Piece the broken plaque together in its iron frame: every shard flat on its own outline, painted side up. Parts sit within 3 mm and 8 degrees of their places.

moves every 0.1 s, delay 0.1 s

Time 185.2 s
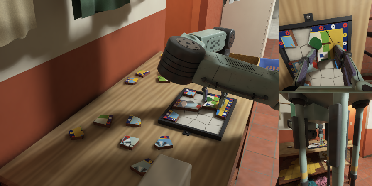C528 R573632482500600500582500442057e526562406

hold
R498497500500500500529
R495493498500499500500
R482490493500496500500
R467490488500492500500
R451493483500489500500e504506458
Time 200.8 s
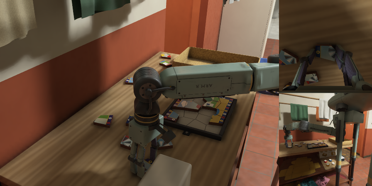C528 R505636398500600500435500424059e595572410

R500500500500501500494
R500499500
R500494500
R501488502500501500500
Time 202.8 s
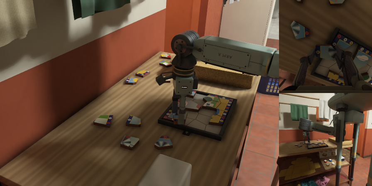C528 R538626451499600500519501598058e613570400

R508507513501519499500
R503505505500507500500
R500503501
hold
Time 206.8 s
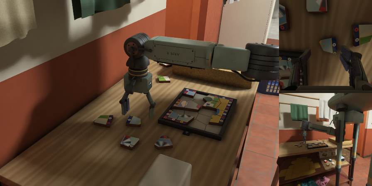C528 R499633458501600501405500530086e581570422

R495510500499495501500
hold
R501502500500500500500
hold
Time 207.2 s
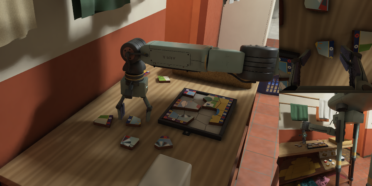C528 R497635458500600500403500525086e580571423

hold
R500500500500500500460
R500500500500500500460
R500500500500500500460
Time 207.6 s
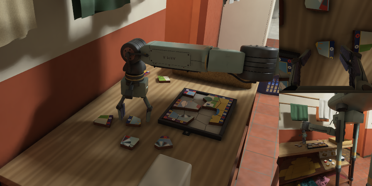C528 R497635458500600500403500525080e580571423

R500500500500500500464
hold
hold
hold
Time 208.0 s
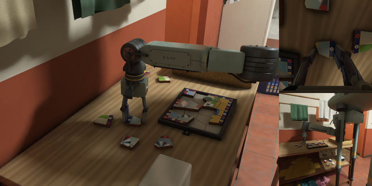C528 R497635458500600500403500525048e580571423

hold
R500499500
R500494500500500500494
R501487501500501500500
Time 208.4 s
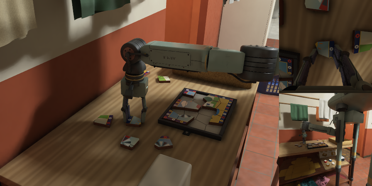C528 R497635458500600500403500525048e581570423

R509481505500507500500
R520478511500515500500
R534482520500525500500
R547489528501534500500e521494482
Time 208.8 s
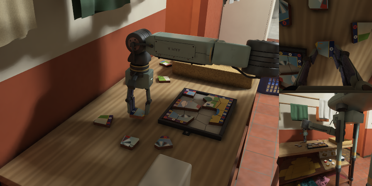C528 R506627463499600500411500545048e585565420

R553495531501539499500e520500482
R555498532500541499500
R556500533500542499500
R558500534500543499500
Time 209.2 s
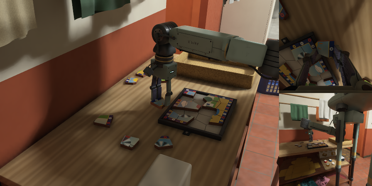C528 R529625477499600500451500587048e593565413

R556500533501541499500
R555501533501541499500
R557502534500542499500
R554502532500539499500
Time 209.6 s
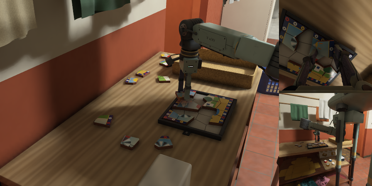C528 R553626491499600500510500600048e596566411

R545505527500534499500e491510503
R533507520500525499500
R519507511501514498500
R508505505501506499500
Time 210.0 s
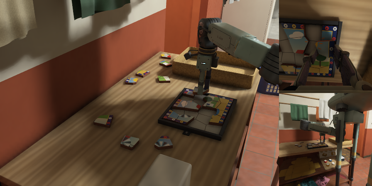C528 R567628499500600500546500589048e593569412

R501503501
hold
hold
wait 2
R499500501
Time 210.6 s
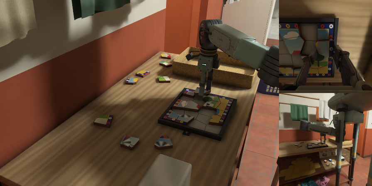C528 R568629499500600500547500588048e592569412

R499502501
R500504500
R500505500
R500506500
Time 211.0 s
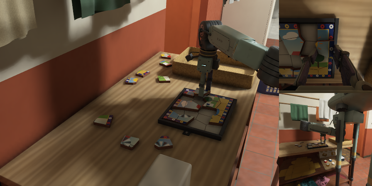C528 R567630500500600500547500588048e592570412

R500506500
R500505499
R500504499
hold
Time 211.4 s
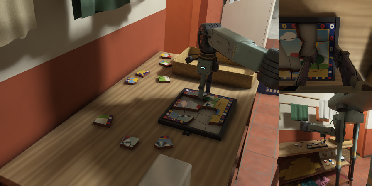C528 R567633499500600500547500588048e592571412

R500501500
hold
hold
R500500500500499500510
R500500500500499500508
